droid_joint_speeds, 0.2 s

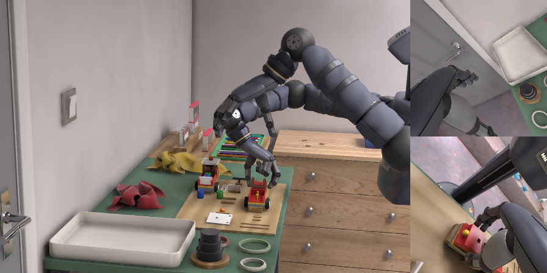R joints 96 33 -102 85 -49 97 52, 466 -137 912, 2 17 -99, -100 9 -1, 47, tips 15 15 124, 23 77 125, 6 77 125, -10 42 58, -22 41 53. L joints 121 66 -80 91 88 -95 25, 520 390 1200, 0 0 -100, -100 0 0, 96, tips 15 12 123, 21 -106 124, 4 -106 125, -13 -107 122, -28 -104 102. Torso joints 620. Camera 533 1865 1550, 5 -97 -24, -100 -6 2

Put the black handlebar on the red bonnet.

[0.23, -0.09, 0.05, -0.07, 0.14, 0.29, 0.22, 0.52, 0.000, 0.005, 0.000, 0.000, 0.000, 0.000, 0.000, 0.000, 0.000, 0.000, -0.008, 0.017, -0.005, -0.001, 0.008, 0.00, 0.01, 0.00, 0.00, 0.00, 0.00, 0.00, 0.00, 0.000, 0.000, 0.000, 0.000, 0.000, 0.000, 0.000, 0.000, 0.000, 0.000, 0.000, 0.000, 0.000, 0.000, 0.000, 0.000]
